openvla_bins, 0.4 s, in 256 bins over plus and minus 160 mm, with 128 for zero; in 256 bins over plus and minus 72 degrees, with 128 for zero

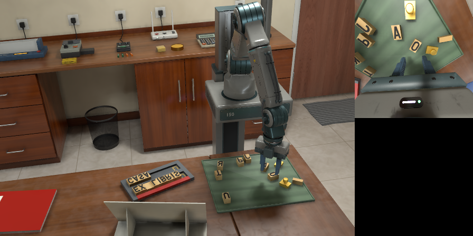R 340 188 1391, 4 87 49, 86 22 -46, 44. Base. Camera 928, -5 -87 -49

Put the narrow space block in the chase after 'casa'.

194 133 123 127 121 124 102 128 128 128
